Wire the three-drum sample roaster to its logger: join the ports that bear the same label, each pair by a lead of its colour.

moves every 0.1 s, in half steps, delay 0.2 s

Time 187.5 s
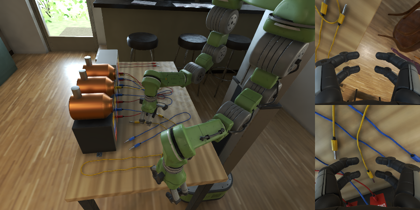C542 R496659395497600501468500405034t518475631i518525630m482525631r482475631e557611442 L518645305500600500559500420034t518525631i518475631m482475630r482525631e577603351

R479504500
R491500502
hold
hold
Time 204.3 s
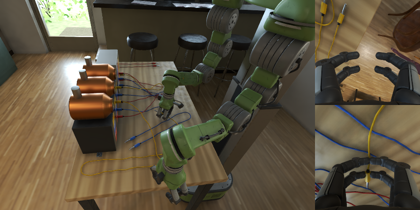C542 R522664410497600502452500412000t518500629i518511628m482512629r482489629e579620459 L518645305500600500559500420034t518525631i518475631m482475630r482525631e577603351

R498488504
R492476509500498500500
R473460521500494500500
R453450535500490500500
R436442548500488500500
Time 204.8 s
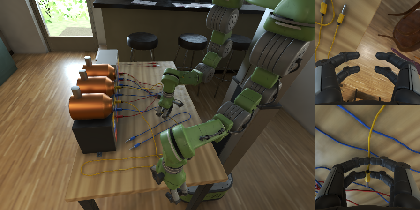C542 R520662411497600502453500412000t518500629i518511629m482512629r482489629e578618459 L518645305500600500559500420034t518524631i518475631m482475630r482525631e577603351

R425440554500486500500
R422438557501486502500
R422440557501486502500
R421440558501484502500
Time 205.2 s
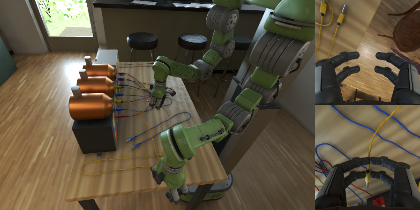C542 R508651419497600501460500409000t518500629i518511629m482512629r482489629e572613457 L518645305500600500559500420034t518524631i518475631m482475630r482525631e577603351

R422440559501484502500
R429444564501484502500
R435448572501484502500
R447456583500484503500
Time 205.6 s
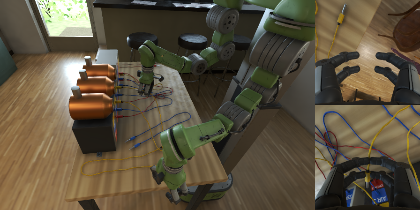C542 R490638432497600501471500404000t518500629i518511629m482512629r482489629e559600456 L518645305500600500559500420034t518525631i518475631m482475630r482525631e577603351

R456464593500484503500
R470474603500484500500
R481482606500484500500
R490492611501484502500e498480534 Le499502498
